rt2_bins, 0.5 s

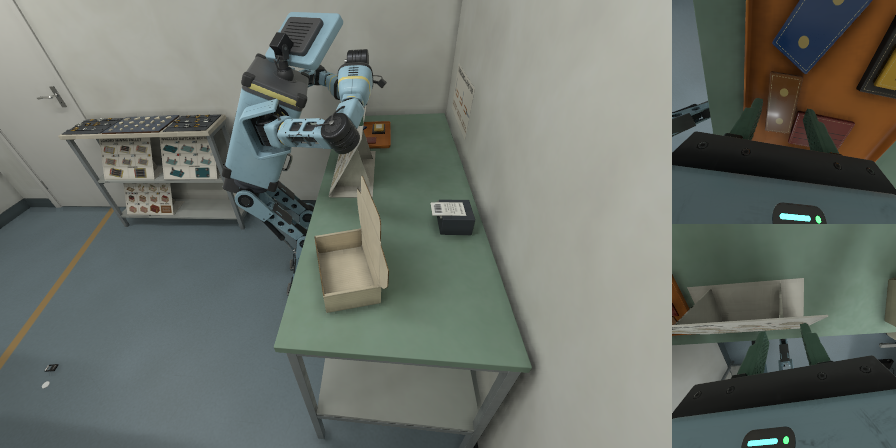R 400 -202 317, 0 0 -100, 0 -100 0, 45. L 406 312 42, -1 0 -100, 98 -19 -1, 58. Base. Camera 305 -1390 802, -3 77 -64, 100 -4 -8

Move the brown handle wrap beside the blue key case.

0 128 128 128 128 128 128 151 128 129 107 128 128 137 121 128 128 128
